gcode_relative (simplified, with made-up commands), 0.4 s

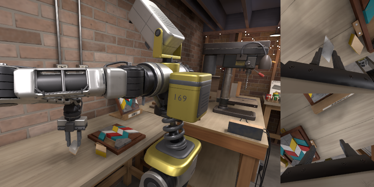R 364 -232 152, 0 0 -100, -14 -99 0, 80. L 336 261 76, 1 0 -100, -71 -70 0, 33. Base. Camera -254 552 439, 60 -77 -20, -78 -62 4

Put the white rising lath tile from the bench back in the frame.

T2 G91 G1 X-5.7 Y-88.6 Z11.6 A-0.1 B0.0 C-2.4 S28.1
